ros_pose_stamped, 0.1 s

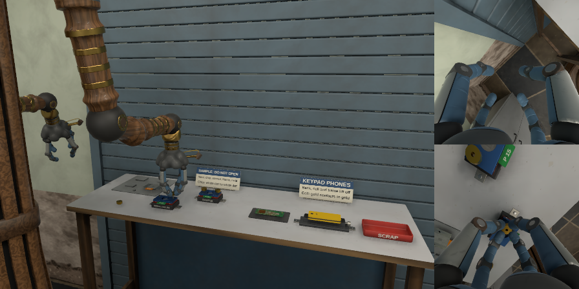R 526 -55 66, 0 1 -100, -99 -16 0, 18, tips 0 -18 179, 19 0 178, 0 19 179, -19 0 179. L 348 534 169, 30 33 -89, 43 -88 -19, 80, tips 0 50 179, 50 0 179, 0 -49 179, -50 0 178. Base. Camera -328 -1056 571, 73 65 -23, 66 -75 0
right_pose: {position: {x: 0.5262, y: -0.0546, z: 0.0663}, orientation: {x: -0.761, y: 0.649, z: 0.003, w: 0.001}}
right_gripper: {position: 0.0175}
right_thumb: {thumb_x: 0.0000, thumb_y: -0.0179, thumb_z: 0.1787}
right_index: {index_x: 0.0186, index_y: 0.0002, index_z: 0.1783}
right_middle: {middle_x: 0.0000, middle_y: 0.0192, middle_z: 0.1792}
right_ring: {ring_x: -0.0186, ring_y: -0.0001, ring_z: 0.1789}
left_pose: {position: {x: 0.3484, y: 0.5336, z: 0.1689}, orientation: {x: -0.952, y: -0.199, z: -0.187, w: 0.137}}
left_gripper: {position: 0.0799}
left_thumb: {thumb_x: 0.0000, thumb_y: 0.0501, thumb_z: 0.1787}
left_index: {index_x: 0.0501, index_y: -0.0001, index_z: 0.1786}
left_middle: {middle_x: -0.0003, middle_y: -0.0494, middle_z: 0.1785}
left_ring: {ring_x: -0.0499, ring_y: 0.0000, ring_z: 0.1785}
base: {forward: 0.0000, left: 0.0000, turn_left: 0.000}

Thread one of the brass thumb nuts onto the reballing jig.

right_pose: {position: {x: 0.5258, y: -0.0545, z: 0.0638}, orientation: {x: -0.761, y: 0.649, z: 0.002, w: 0.002}}
right_gripper: {position: 0.0030}
right_thumb: {thumb_x: 0.0000, thumb_y: -0.0062, thumb_z: 0.1717}
right_index: {index_x: 0.0017, index_y: -0.0001, index_z: 0.1684}
right_middle: {middle_x: -0.0002, middle_y: 0.0004, middle_z: 0.1682}
right_ring: {ring_x: 0.0000, ring_y: 0.0008, ring_z: 0.1680}
left_pose: {position: {x: 0.3483, y: 0.5338, z: 0.1689}, orientation: {x: -0.952, y: -0.199, z: -0.187, w: 0.137}}
left_gripper: {position: 0.0805}
left_index: {index_x: 0.0505, index_y: 0.0000, index_z: 0.1787}
left_middle: {middle_x: -0.0004, middle_y: -0.0498, middle_z: 0.1786}
left_ring: {ring_x: -0.0494, ring_y: 0.0000, ring_z: 0.1787}
